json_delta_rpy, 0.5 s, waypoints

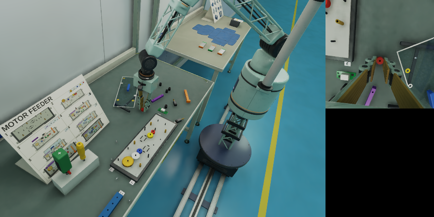R 582 581 827, 0 0 -100, 100 0 0, 21. Base. Camera 113 1393 1705, 28 -68 -68, -86 -49 13

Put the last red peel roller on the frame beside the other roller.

{"arm": {"position": {"x": -31.5, "y": 22.2, "z": 44.7}, "grip": 0.10}, "base": {"forward": 0.1, "left": 0.0, "turn_left": 0.0}}
